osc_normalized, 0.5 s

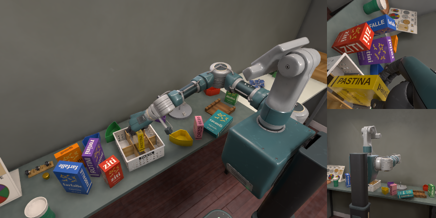R 498 242 225, 49 -6 -87, 13 99 0, 24, tips 15 25 124, 24 64 126, 7 64 125, -10 43 56, -22 42 51. Base. Camera -117 509 921, 63 -43 -65, -57 -82 -1

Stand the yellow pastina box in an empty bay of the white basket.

[-0.002, 0.011, -0.090, -0.012, 0.007, 0.000, 0.81, 0.000, 0.000, 0.000, 0.000, 0.000, 0.000, 0.000, 0.000, 0.000, 0.000, 0.000, 0.000, 0.000, 0.000, 0.000, 0.000, 0.000, 0.000]
